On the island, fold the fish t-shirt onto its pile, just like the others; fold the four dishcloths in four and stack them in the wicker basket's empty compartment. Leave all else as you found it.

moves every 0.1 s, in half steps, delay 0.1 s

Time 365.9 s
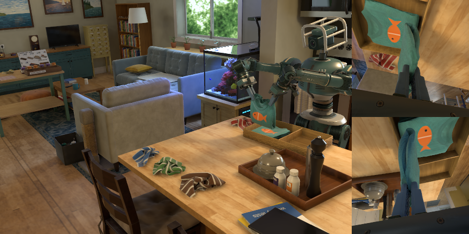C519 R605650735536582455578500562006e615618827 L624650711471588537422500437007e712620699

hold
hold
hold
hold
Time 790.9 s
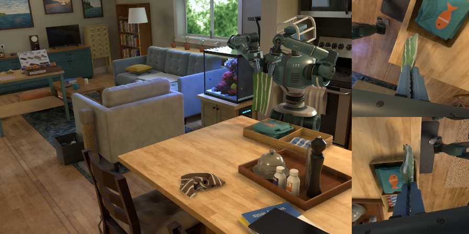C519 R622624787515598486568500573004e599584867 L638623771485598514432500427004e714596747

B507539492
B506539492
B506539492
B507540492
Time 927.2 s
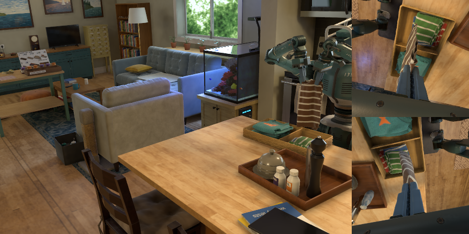C519 R669623719514598483576500565003e645599795 L682622702486598517424500435003e751603666

B503519497
B503517497
B502514497
B502513497
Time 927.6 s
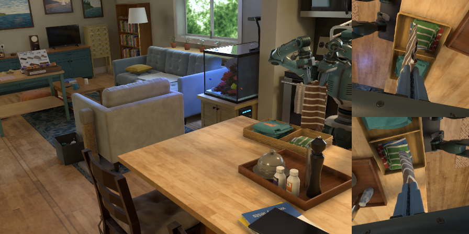C519 R672623713514598483577500564003e649599789 L685622696486598517423500436003e754603660

B502511498
B501509499
B501506499
B501504499
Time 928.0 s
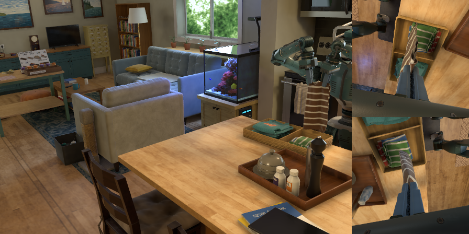C519 R674623710514598483577500564003e652599786 L687622692486598517423500436003e755603656

B501502499
hold
hold
hold
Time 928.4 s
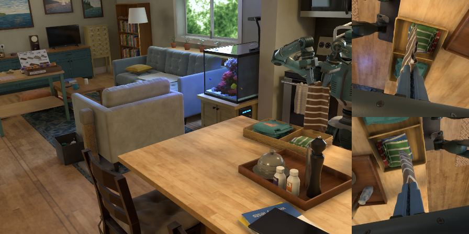C519 R674623710514598483577500564003e652599786 L687622692486598517423500436003e755603656

hold
hold
hold
R473500485500502500500 L473500485500502500500
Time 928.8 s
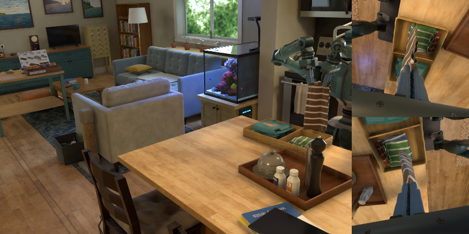C519 R674623710514598483577500564003e652599786 L687622692486598517423500436003e755603656

R447500470500506500500 L445498470500506500500
R436502466502506500500 L434500466500506498500
R436502466500506500500 L436500466498506500500
R440500467500506502500 L436500466498506500500
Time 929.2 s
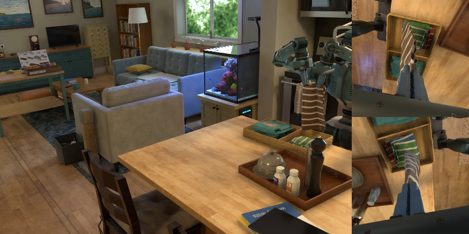C519 R661623703513598483580500560003e653601780 L674622685488598517420501440003e746603662

R442502466500506502500e516496466 L439504467498506500500
R453524470500506500500e508506476 L451524471498506500500
R469546478500508500500e496520489 L466546474498506500500
R477556478500508502500 L473556477498508500500
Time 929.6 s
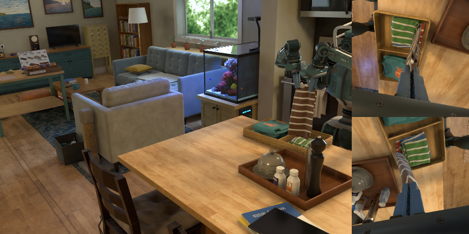C519 R651628696512598483583499556003e655603774 L663627678489598517418500443003e737605669

R480552482498506502500 L476554480500508502500
R490542492 L488542490499504504500
R500532502496502503500 L500530502
R509526504497502505500 L507524507499500504500e518508476
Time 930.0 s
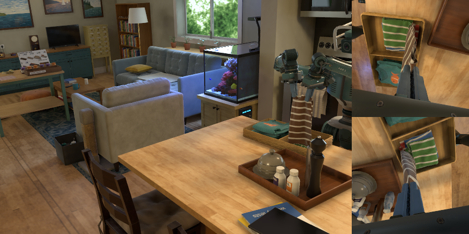C519 R649638694510598482584502554003e652607775 L661637676488598517416499446003e737611666

R510526508499500504500 L510524508497500505500
R518532517498498502500 L522530516497498505500
R527536525496496503500 L532534526499494504500
R532534528497494505500e483510540 L537534531499494504500
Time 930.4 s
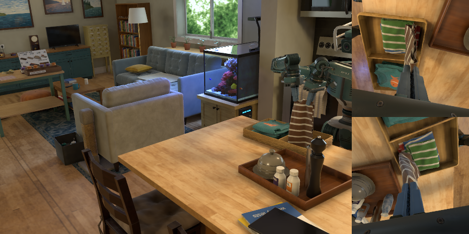C519 R653645698507598480583505555003e648611781 L665644680484598514417494444003e744614659

R532536528499494504500e487508535 L537536531498496502500
R532538528498494502500e487512535 L537536531498496502500
R532540528496494503500 L535536532499494504500
R532536528496494503500 L537536531499494504500
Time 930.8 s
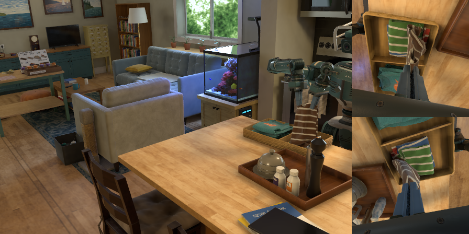C519 R660653704506597478580509559003e645613789 L673652687481597512420491441003e751618653

R532536528499496504500 L536536530496496503500
R532536528498496502500 L536534530498496502500e518506488
R532534528498496502500 L534534530e520506488
R532532528 L534532530500498500500
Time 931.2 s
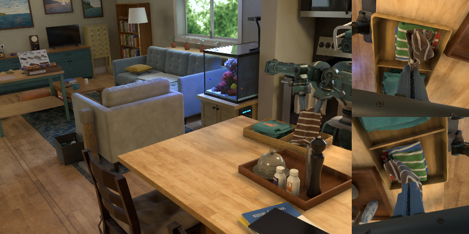C519 R668661711504597476578512562003e643616795 L681660694478597510422489439003e755620650

R532532526500498502500 L534532528498498500500
R530534527 L532530528498498502500
R530534529498498500500 L534532530500498502500
R532532528498496500500 L534532530500498502500
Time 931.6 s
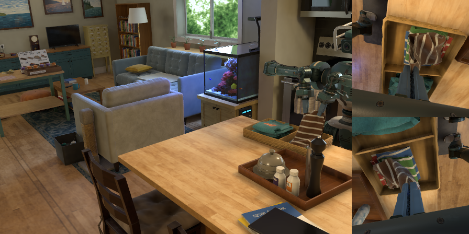C519 R675669717504597476577513563003e642619798 L689667700477597509423487437003e758622648

R532532528e498504513 L534532530498498500500
R532532526500498502500 L534532528498496500500
R529530525498498502500 L532528526
R518520517 L520518517
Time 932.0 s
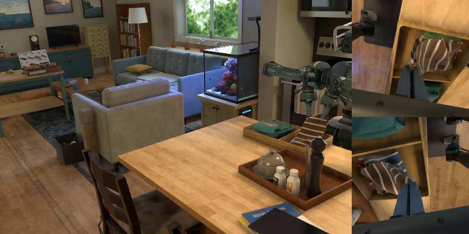C519 R682675723503597475575514564003e642621801 L696674706476597507425486436003e759625647

hold
hold
hold
hold
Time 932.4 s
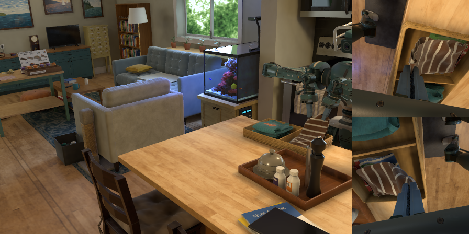C519 R683676724503597475575514564003e642621801 L697675707476597507425486436003e759625647

R507500505 L507500505498500502500
R512500510498500502500 L513500512
R514500511 L515500513498500502500
R513502512498500502500 L514500511e502492500
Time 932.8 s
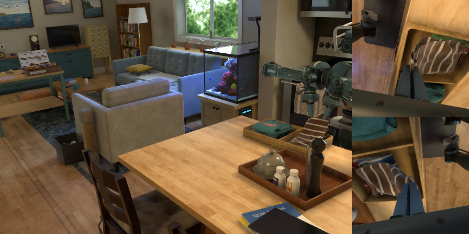C519 R685676725502597475575515564003e642621802 L699675709475597506425485436003e759625647

R507502507 Le502494500
L502500502
hold
R500500500
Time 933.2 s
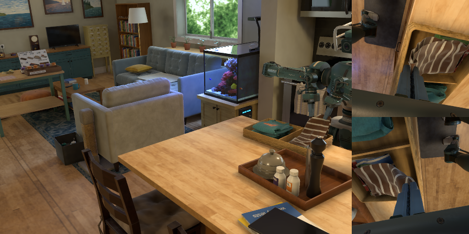C519 R686677726502597474575516564003e642621802 L700675710475597506425485436003e759624647

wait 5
R487498488503500495500 L488498490503500495500
R475496476508500490500 L477496478508500490500
R470496471512500487500 L472498473510500488500
R472496473510500488500 L472498473510500488500
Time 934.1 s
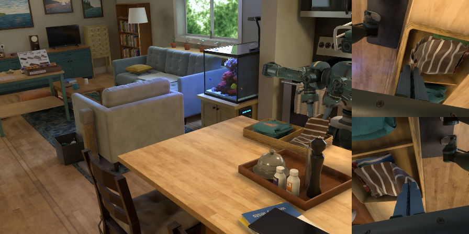C519 R682676723507597478576509565003e642622799 L697675707480597510424491435003e759626647

R475500474510500488500 L475500474510500488500
R473504477510500488500 L475504476510500490500
R473504477510500488500 L473508477510500490500
R473506477510500488500 L473508477510500488500
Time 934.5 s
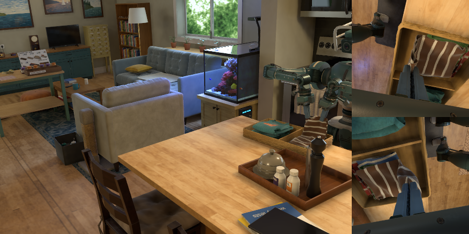C519 R676676717516598486576497565003e642624795 L691675701488598518424503435003e757628648

R473514477510500490500 L473514477508500488500
R473520475508500490500 L471520477508500490500
R473522475508500490500e505512473 L471522475508500490500
R471522475508500490500e506510470 L471524475508500490500
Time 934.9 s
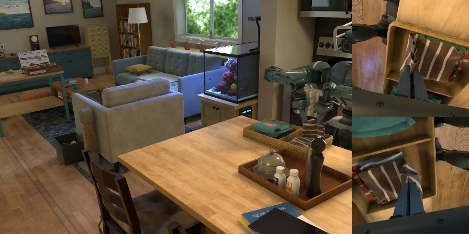C519 R670680712524597493575486565002e643627788 L685678696497597525425514436003e753632650

R473526475508500490500e508516466 L473528475508500490500
R473530477508500490500e509522462 L473530477508500490500
R473532477508500490500e511522461 L473532477508500488500
R473532477508500490500e513518463 L473532479508500488500
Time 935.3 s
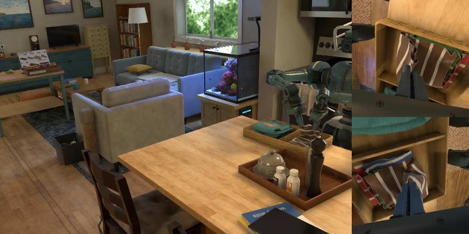C519 R664686707532595500573475563002e645632780 L679684691504595532426524437003e747636653

R478528480507500493500 L478530482507500493500
R482524483507500493500 L482526483505500493500
R485522487507500493500 L485524487505500493500
R487522488505502495500 L486524489505500493500
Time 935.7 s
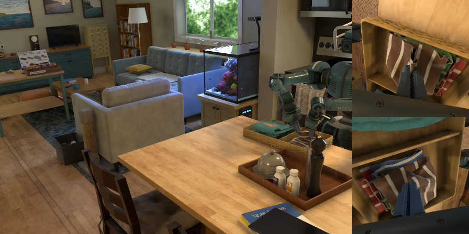C519 R659692702538592505571467562002e648635773 L674690687511592536428533439003e741640658

R491514494504502497500 L490514492
L498504498502500500500
R502500500
hold
